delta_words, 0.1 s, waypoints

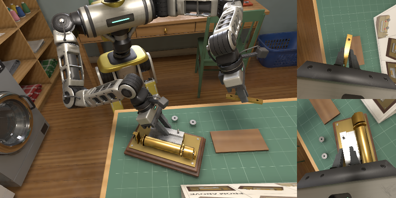R 11 538 392, 48 86 -18, -36 1 -93, 20. L 276 454 445, 45 87 -17, -36 0 -93, 15. Base. Camera 1413, -7 70 71, 100 10 0

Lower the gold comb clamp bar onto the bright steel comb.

R up 2 tipnear 1 cw 1 open 15 L left 1 away 1 tipleft 1 close 8 B500500500
